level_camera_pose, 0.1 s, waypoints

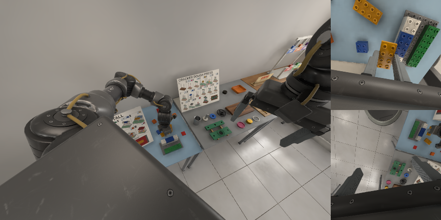R 247 256 151, 0 100 0, -78 0 62, 110. L -4 716 384, 0 100 0, 43 0 -90, 31. Base. Camera 806, 0 77 64, 100 0 0
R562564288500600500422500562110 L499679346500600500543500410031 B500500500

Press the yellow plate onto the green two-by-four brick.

L507681334500600500544500410016
